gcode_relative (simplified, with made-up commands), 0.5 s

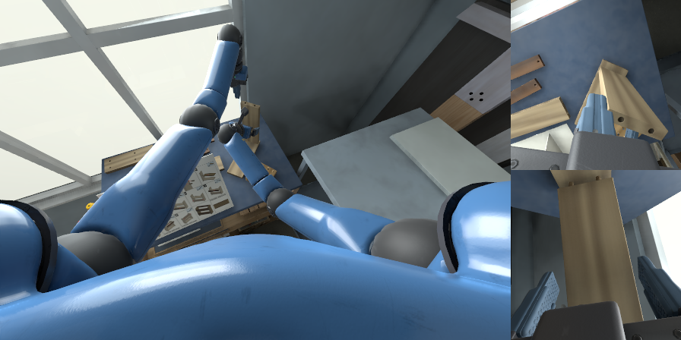R 673 13 1036, 70 -33 -63, 42 91 0, 94. L 748 50 1168, 10 -2 -100, -21 -98 0, 0. Base. Head -2 62. Camera 95 -2 1677, 47 -2 -88, -4 -100 0

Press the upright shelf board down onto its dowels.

T2 G91 G1 X-37.0 Y-51.3 Z6.4 A1.0 B5.0 C-3.9 S0.1
